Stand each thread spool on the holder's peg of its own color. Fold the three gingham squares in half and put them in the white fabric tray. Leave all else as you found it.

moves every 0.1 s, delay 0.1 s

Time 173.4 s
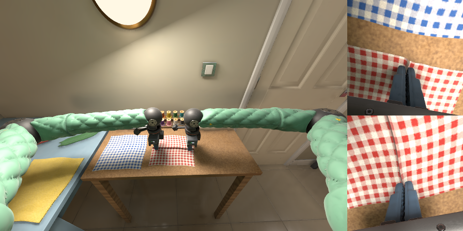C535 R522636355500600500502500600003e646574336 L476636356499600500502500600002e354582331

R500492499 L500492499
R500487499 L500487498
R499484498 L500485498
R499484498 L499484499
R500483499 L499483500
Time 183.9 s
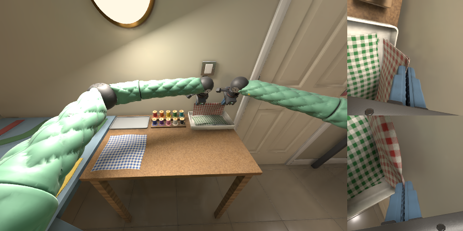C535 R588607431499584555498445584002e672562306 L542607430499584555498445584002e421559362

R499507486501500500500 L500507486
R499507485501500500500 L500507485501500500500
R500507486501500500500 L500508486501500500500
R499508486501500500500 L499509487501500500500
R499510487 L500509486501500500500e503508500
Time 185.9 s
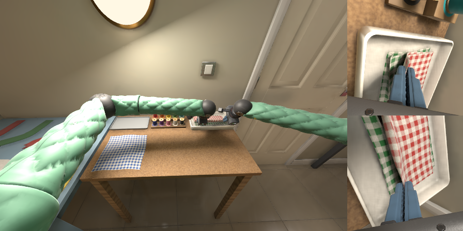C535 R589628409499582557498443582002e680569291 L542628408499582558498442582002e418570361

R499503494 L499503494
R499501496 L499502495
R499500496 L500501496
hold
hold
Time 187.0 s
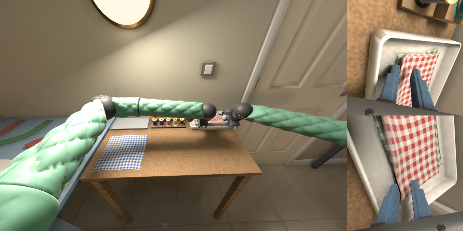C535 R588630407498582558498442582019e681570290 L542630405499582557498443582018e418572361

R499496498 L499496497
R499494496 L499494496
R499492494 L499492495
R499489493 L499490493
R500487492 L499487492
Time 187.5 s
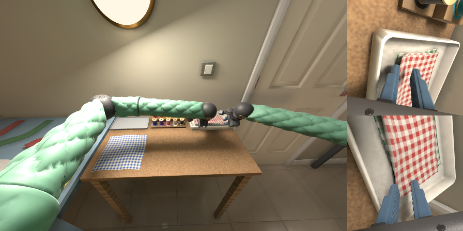C535 R588629405498582558498442581019e682569289 L542628404499582557498443582018e418571361

R500486490 L500486490e503494501
R500484488 L500484489e503493501
R499483488 L500482488e503492501
R499482488 L499481488
R499483488 L499484488
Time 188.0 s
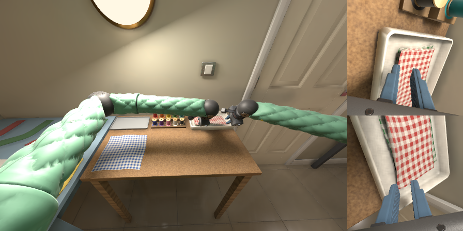C535 R589622401498581558498442581019e683567285 L543621400499582558498442582018e417567362

R499484489 L499485489
R499487492 L499487492
R499490494 L500490494
R499494495 L500494496
L499496497
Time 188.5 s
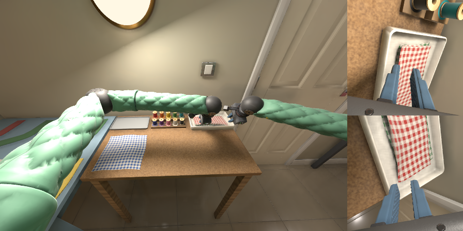C535 R589615396498581558498442581019e685565282 L543615395499582558498442582018e417563362

R499498499 L499498498
hold
hold
hold
R494498495497500499500e497496509 L494498495497500499503
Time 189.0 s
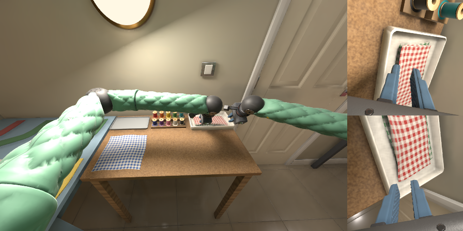C535 R589615396498582558498442582019e685565282 L543615395499582557498443582018e417563362

R488497490494500499505e495498513 L487497490494500499506
R479495485491500499500e493498519 L479497486491500500500
R474496481489500500508 L475496482489500500500
R472496480488500500500 L472497479488500500500
R470496480487500500500 L470495480488500499505
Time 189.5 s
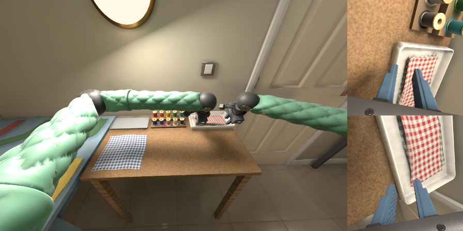C535 R580613390499589546498454589027e682563288 L534613389499589546498454589024e410564360

R469497480488500499500 L469497480488500500500e474504493
R468496481488500499504 L468498481489500500500
R468496482489500499500 L468497482490500500500
R467497483491500500500 L468497482490500500503
R467498483492500500500 L467498483492500500500
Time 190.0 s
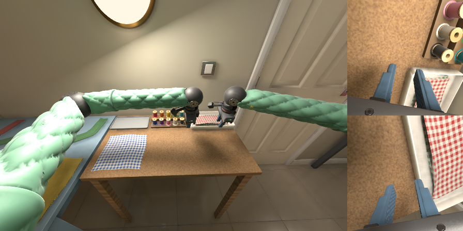C535 R565612381500596527497473596031e675562302 L519612379500596528498472596032e395566356

R467498484493500500500e480498529 L466499485493500500500
R465499486494500500500 L465499486494499500500
R463499487495500500500 L463499486495499500500
R460500488496500500500 L461500487496500500500
R459499488496500500500 L459500488496500500500e464502480
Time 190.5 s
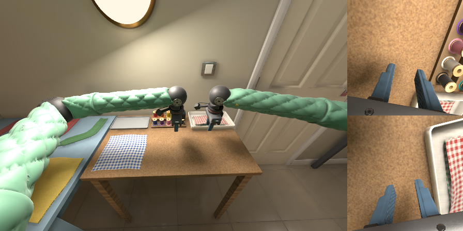C535 R548612373500599517498483599031e666562317 L501612372500598518497482598032e379568349

R456499488496499500500 L457500488496500500500e461502477
R455499488496499500500 L455500488496500500500e462502475
R454501489496500500500 L454501488495500500500e462505473
R453501489496500500500 L452500490496499500500e460501470
R452501490497500500500 L452501490496499500500
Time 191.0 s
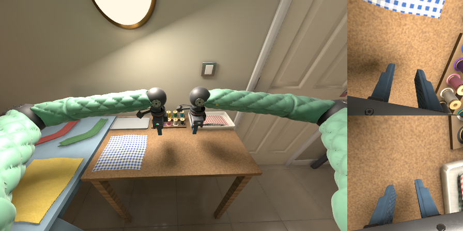C535 R523614368500600509497491600031e646563337 L477614366500600510497490599032e355569333

R452501490497499500500 L452501490497500500500
R453501490497499500500 L453501490497500500500
R453501490497500500500 L453501490497500500500
R454502491497500500500 L455502491497500500500
R455502491 L456502491497500500500
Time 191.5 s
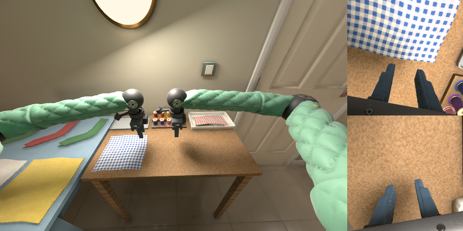C535 R502615364501600504496496600031e629565349 L455615362501600505497495600032e339569318

R457502492498500500500 L457502491498499500500e473498464
R458502492498500500500 L458502492498499501500e475498465
R460503492 L460502492e477498466
R462503492499499501500e461504514 L462502492498500500500e481499467
R465503492 L464503492e481500467
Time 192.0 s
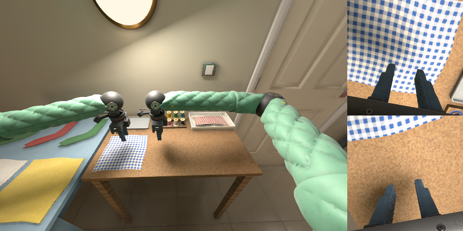C535 R480617360501600501496499600031e607567360 L434617358501600501496499600032e325568299

R468502493 L468502493e485498471
R471505492499500500500 L471504492
R474504493 L475504492500500501500
R476508493 L476508492
R478511493 L478511493
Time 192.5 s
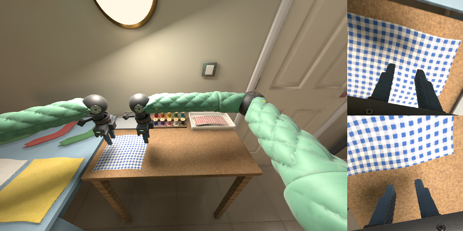C535 R464620357501600499496501600031e590569365 L418620355501600500496500600032e316567282

R481514493 L481513494
R486514494 L486514495
R491513496 L491513496
R495511498 L495511497
R498508498 L498507498
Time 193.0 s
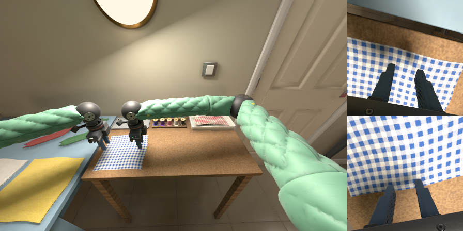C535 R456627354501600499496501600031e581573366 L410627353501600500496500600032e313568273

R499505499 L499505499
R500502499 L500502499
hold
hold
hold
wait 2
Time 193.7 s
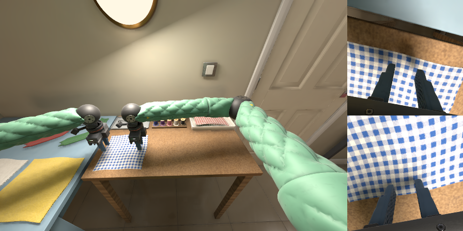C535 R455630354501600499495501600031e580575366 L409630352500600500496500600032e313569272

R502499499 L503498500
R503499499
hold
hold
hold
R501500499 L502501499
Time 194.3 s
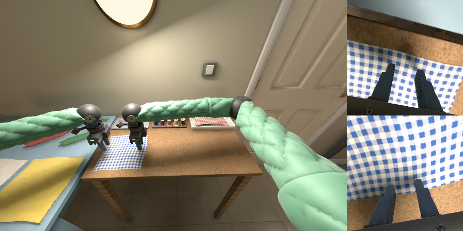C535 R456630354501600499495501600031e581575366 L410630353500600500496500600032e313569272

R501503499 L502503499
R501506500501500501500 L502505499
R501507500 L501506499
R501507499 L502507499
R501506499 L502506499
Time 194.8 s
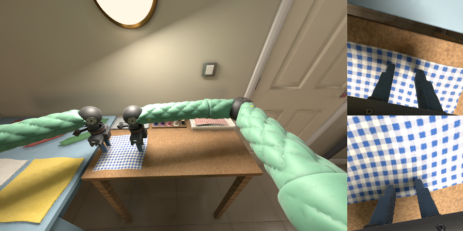C535 R456633354500600500495500600031e581576366 L410633353500600500496500600032e313570273

R501504499 L501504499
R501502499 L501503499
hold
hold
hold
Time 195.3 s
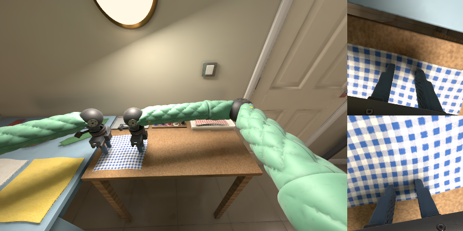C535 R456635354500600500495500600031e581578365 L410635353500600500496500600032e313571273

hold
R501500500 L501499499
R501501500 L501501499
R501502499 L501502499
R500502499 L501502499
R500502499 L501502499
R501503499
